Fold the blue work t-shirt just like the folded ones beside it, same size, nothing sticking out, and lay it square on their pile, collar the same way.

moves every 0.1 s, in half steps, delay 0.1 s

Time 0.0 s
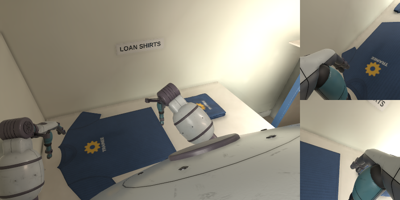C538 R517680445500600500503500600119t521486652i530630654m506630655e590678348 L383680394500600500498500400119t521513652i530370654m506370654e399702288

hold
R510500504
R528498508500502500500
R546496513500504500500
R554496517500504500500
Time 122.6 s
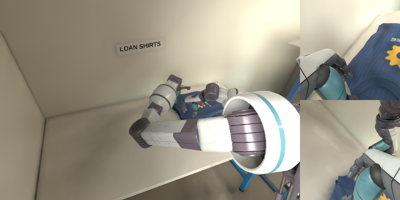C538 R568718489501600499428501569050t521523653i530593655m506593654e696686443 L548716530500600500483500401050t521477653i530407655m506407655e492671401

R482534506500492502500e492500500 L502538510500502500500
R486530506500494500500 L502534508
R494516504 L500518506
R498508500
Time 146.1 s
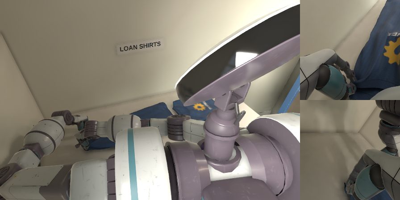C538 R400732426500600500424500565000t520554650i526566653m506568653e535665405 L386731461500600500481500402000t526448651i536430654m506431653e382653326

hold
hold
hold
hold
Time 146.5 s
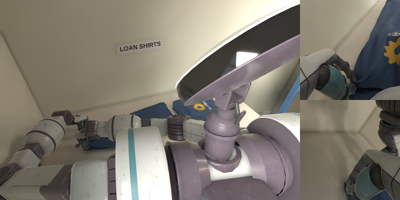C538 R400732426500600500424500565000t520554650i526566653m506568653e535665405 L386731462500600500481500402000t526448651i536430654m506431653e382653326

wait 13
R500504500 L500504500
R500508500 L500510500
R500512500 L500514500
R500512500 L500514500
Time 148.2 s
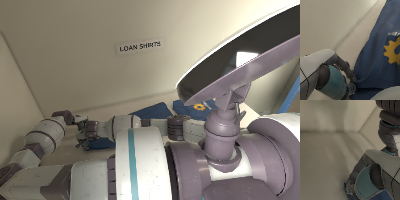C538 R400733426500600500424500565000t520554650i526566653m506568653e535665404 L386731462500600500481500402000t526448651i536430654m506431653e382653326

R500512500 L500512500500498500500
R500510500 L500510500
L500506500
R500502500 L500504498
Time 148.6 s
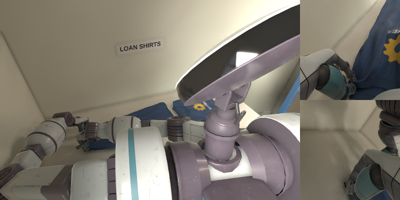C538 R400735426500600500424500565000t520554650i526566653m506568653e535666403 L386734462500600500481500402000t526448651i536430654m506431653e383654326

hold
hold
hold
hold
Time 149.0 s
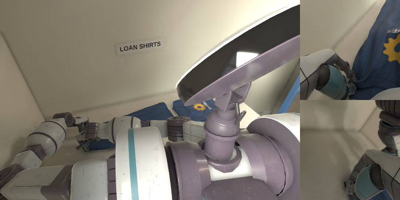C538 R400735426500600500424500565000t520554650i526566653m506568653e535666403 L386734461500600500481500402000t526448651i536430654m506431653e383654326

hold
R500502500
hold
R500502500 L500502500
R500502500
Rt505527487i503480491 L500502502t500471486i493521491m501510496
R502500498t504515494i503488495m500496498 L500500504t499483493i493514495m501505498
